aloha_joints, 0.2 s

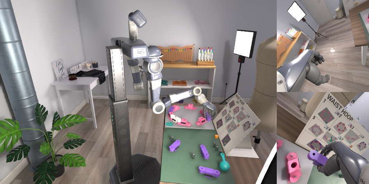R joints 0 9 7 91 -19 -68 30, 500 -296 120, -1 0 -100, 82 -58 0, 31, tips 14 22 124, 24 68 126, 6 69 125, -10 42 57, -22 41 51. L joints 33 13 39 109 26 -103 -59, 303 471 212, 0 0 -100, -100 -8 0, 49, tips 15 -15 124, 21 -79 125, 4 -79 125, -12 -79 122, -28 -81 109. Torso joints 692. Base. Camera -400 -1278 849, 31 87 -38, 94 -35 -4
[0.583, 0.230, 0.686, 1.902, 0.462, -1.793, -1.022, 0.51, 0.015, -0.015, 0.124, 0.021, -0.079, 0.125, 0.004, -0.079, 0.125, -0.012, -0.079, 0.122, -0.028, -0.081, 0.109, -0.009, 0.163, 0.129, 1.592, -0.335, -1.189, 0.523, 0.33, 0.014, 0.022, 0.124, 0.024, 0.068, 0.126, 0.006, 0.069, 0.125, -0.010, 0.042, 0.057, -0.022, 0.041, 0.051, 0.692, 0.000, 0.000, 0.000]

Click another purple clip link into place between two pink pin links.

[0.584, 0.230, 0.686, 1.902, 0.462, -1.794, -1.023, 0.51, 0.015, -0.015, 0.124, 0.021, -0.079, 0.126, 0.004, -0.078, 0.125, -0.012, -0.079, 0.122, -0.027, -0.081, 0.109, -0.122, 0.281, 0.065, 1.457, -0.464, -1.269, 0.779, 0.17, 0.017, 0.049, 0.115, 0.022, 0.052, 0.121, 0.006, 0.057, 0.120, -0.010, 0.042, 0.057, -0.021, 0.041, 0.051, 0.692, 0.000, 0.000, 0.000]
